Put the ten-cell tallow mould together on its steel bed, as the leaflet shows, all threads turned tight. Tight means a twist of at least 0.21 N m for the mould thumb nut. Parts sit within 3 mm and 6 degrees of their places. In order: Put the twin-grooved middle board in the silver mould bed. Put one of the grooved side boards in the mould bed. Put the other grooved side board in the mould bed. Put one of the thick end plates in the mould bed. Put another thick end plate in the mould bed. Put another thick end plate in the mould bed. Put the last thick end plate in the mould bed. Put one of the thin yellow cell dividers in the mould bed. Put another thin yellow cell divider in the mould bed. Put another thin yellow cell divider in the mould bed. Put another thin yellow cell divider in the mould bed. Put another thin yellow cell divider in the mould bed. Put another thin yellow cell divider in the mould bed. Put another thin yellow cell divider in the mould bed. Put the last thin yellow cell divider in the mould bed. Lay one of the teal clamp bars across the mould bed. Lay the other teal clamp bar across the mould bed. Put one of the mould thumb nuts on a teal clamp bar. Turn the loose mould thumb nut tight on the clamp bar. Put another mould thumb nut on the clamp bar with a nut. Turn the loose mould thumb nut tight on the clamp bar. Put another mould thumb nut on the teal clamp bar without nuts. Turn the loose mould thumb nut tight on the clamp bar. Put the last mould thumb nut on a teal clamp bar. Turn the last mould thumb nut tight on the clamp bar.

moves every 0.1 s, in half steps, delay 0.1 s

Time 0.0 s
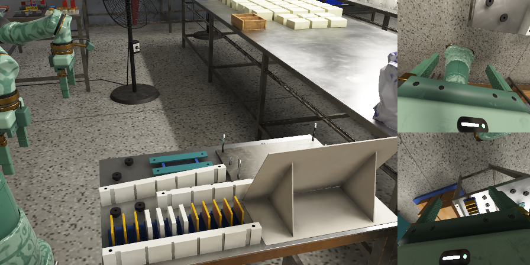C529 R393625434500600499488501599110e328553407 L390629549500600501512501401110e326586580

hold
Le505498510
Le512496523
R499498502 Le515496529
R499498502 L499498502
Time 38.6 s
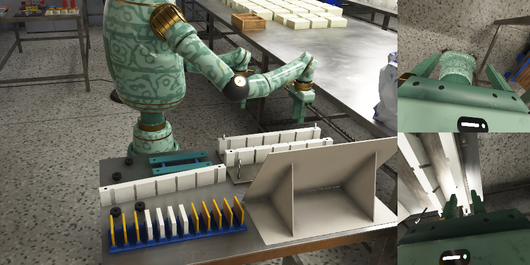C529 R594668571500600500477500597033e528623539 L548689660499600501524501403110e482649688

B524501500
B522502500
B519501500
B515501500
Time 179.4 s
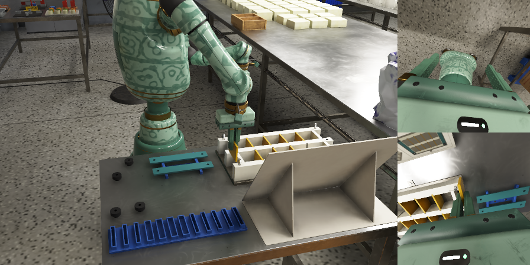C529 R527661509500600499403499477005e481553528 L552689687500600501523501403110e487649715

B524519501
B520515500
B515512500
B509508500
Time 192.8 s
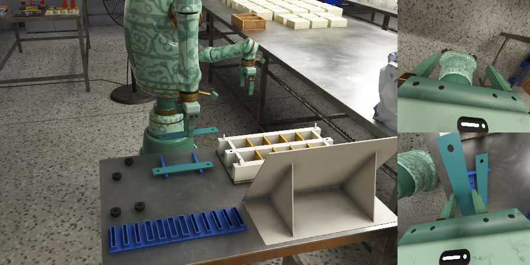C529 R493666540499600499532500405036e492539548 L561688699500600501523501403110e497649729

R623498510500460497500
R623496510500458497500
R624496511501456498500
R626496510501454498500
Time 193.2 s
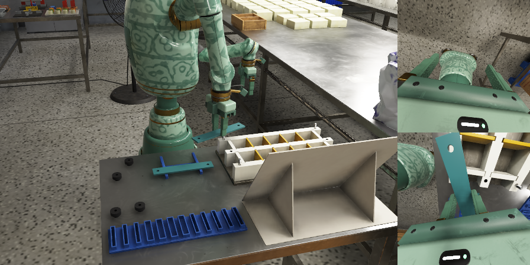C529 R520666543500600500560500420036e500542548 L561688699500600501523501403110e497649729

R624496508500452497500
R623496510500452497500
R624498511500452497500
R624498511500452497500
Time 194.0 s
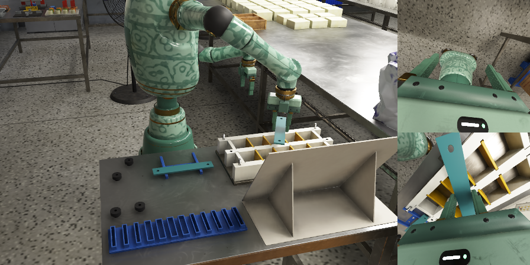C529 R574666547499600499598501481036e513574541 L561689699500600501523501403110e497649729

R599500510501470498500e561630549
R609498517500468497500
R618496516497468497500
R609494514497470497500
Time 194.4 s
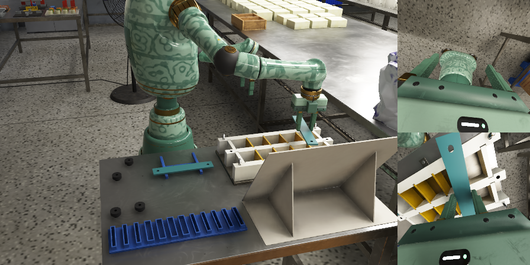C529 R596666549499600501600501505036e525604550 L561688699500600501523501403110e497649729

R590496511497476497500
R559504505497486497500e569480561
R528512501e537484534
R511510496e514494514
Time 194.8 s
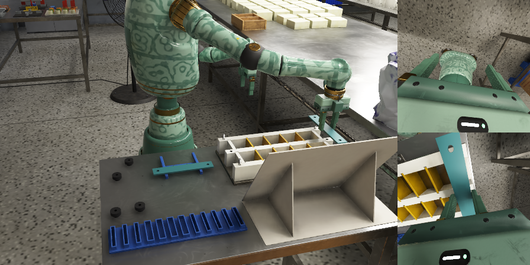C529 R615668552498600501597501522036e546604568 L561689699500600501523501403110e497649729

Re503498505
R501496498
hold
hold
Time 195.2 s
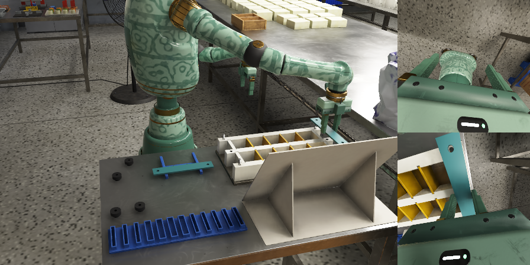C529 R617670551500600500597500522036e548603570 L561688699500600501523501403110e497649729

R498502499498500499500
R497510500
R497514500
R497512500
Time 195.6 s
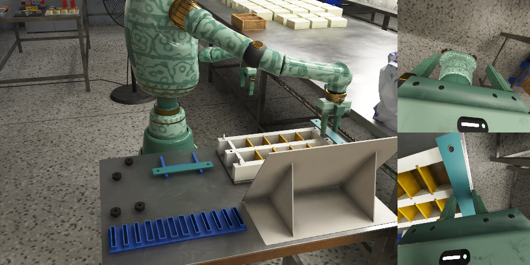C529 R616671551500600499597500523036e547604570 L561689699500600501523501403110e497649729

R497506500
hold
R500496500
hold
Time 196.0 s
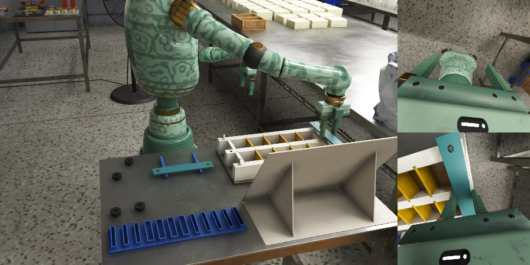C529 R616674551500600499597500523036e548605570 L561689699500600501523501403110e497649729

hold
hold
R499500502
R500504500
R500506500
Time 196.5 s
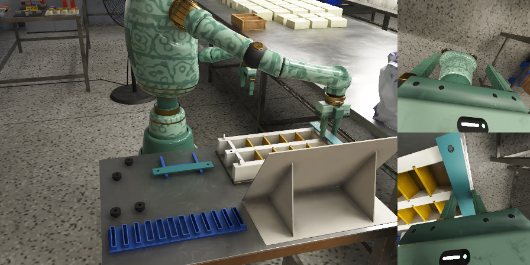C529 R616674551500600499597500523036e548605571 L561689699500600501523501403110e497649729

R500506500
R499506502
R499504502
R499508502
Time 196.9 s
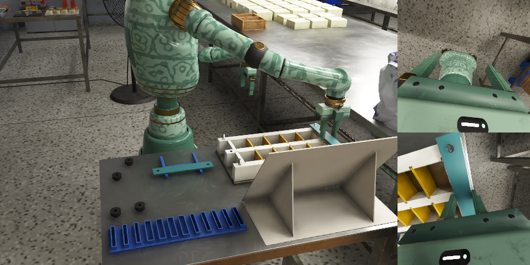C529 R616676551500600500597500522036e549605573 L561689699500600501523501403110e497649729

R500510500
R500498500500500500500
hold
hold
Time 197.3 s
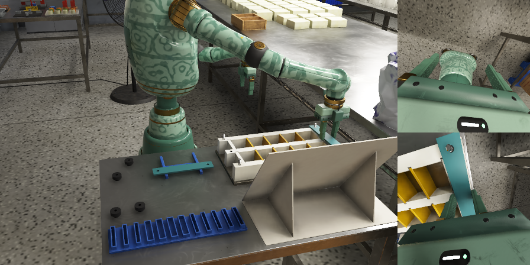C529 R616677551500600499597500523036e549605573 L561689699500600501523501403110e497649729

hold
hold
hold
R500498500501500498500
R499494502504500498500
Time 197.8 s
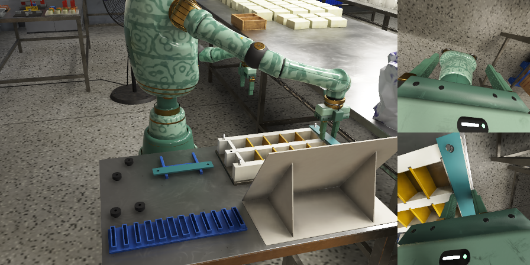C529 R616677551500600499597500523036e549605573 L561689699500600501523501403110e497649729

R497490503508500499500
R496494502
R497502500
R500506500
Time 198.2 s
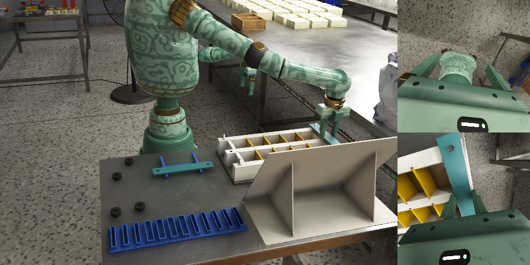C529 R616676551501600503597499523036e549605572 L561689699500600501523501403110e497649729

R500506500
R499504502
hold
R500498500
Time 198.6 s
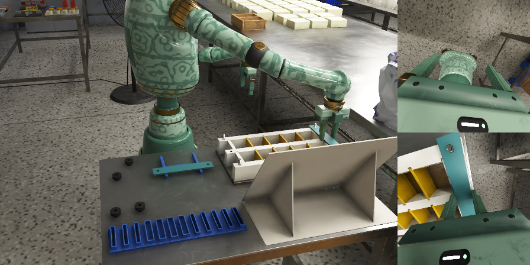C529 R616677551501600502597499523036e550605574 L561688699500600501523501403110e497649729

hold
hold
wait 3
R499496502500500500511
R499500502
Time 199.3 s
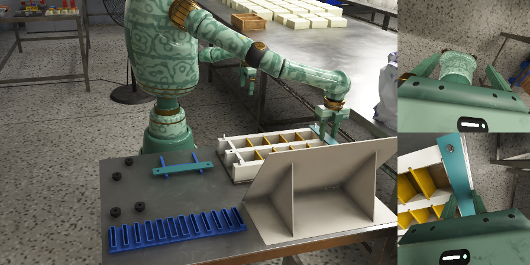C529 R616677551500600502597499523036e550605574 L561689699500600501523501403110e497649729

hold
R498498499
hold
R496484499
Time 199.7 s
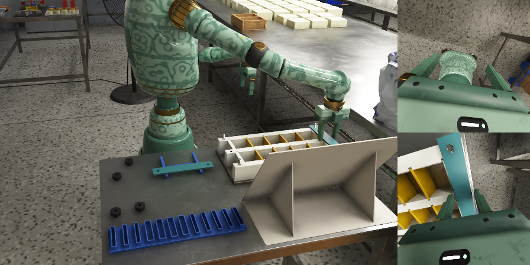C529 R616677551500600502597499523047e550605574 L561689699500600501523501403110e497649729

R490462499
R470458493500506500500
R442468488502514501500
R412482480503524500500
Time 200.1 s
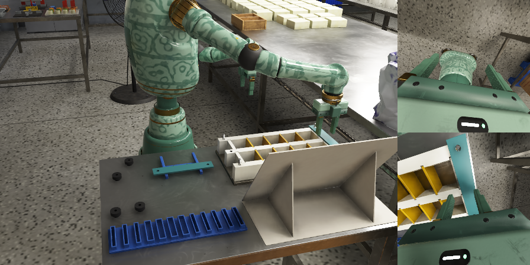C529 R612670550501600502598499519047e543604565 L561689699499600501523501403110e497649729

R387494475500532500500
R376498473502538501500
R374498472502542501500
R376496476502544501500
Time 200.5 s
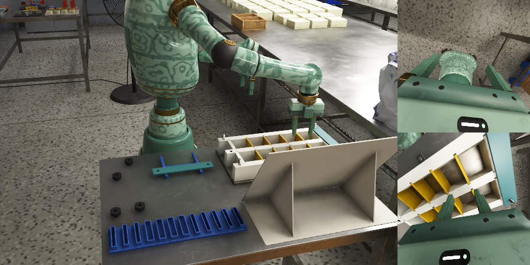C529 R587669544502600501600498494047e520597545 L561688699499600501523501403110e497649729

R376496479502546501500
R376498476502550501500
R374498472502552501500e464402509
R373498471502552501500
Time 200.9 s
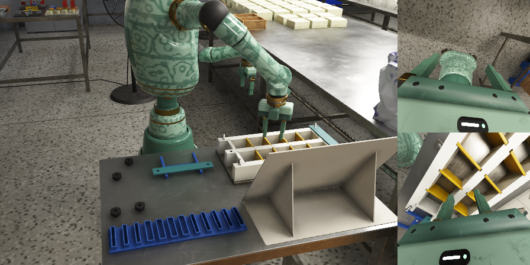C529 R561669539502600500592499460047e509566541 L561689699499600501523501403110e497649729

R373498471502552501500
R374498472500550503500
R377498474500550503500
R377500474500548503500
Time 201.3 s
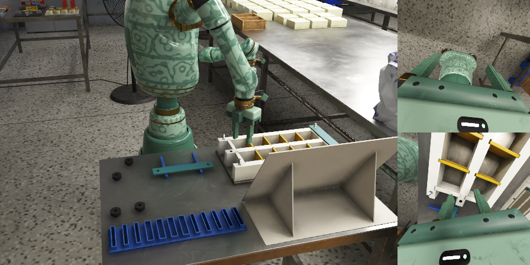C529 R533669533501600500569499428047e501551543 L561689699500600501523501403110e497649729

R376500473502544501500
R380498474500542500500
R389498476500538503500
R406502481500534503500
